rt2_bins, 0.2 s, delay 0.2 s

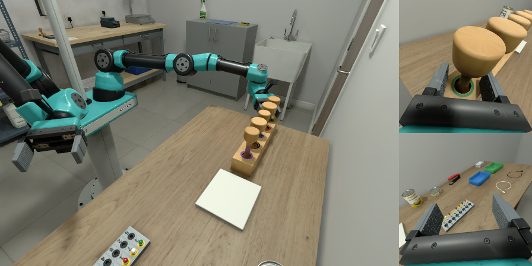R 571 -500 222, 65 -75 -12, -76 -65 -1, 94. L 949 179 88, 54 -80 -26, -83 -56 1, 60. Camera 980 -654 524, -33 74 -59, 90 42 4

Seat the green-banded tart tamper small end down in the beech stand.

0 128 128 128 128 128 128 1 116 146 135 128 128 128 0
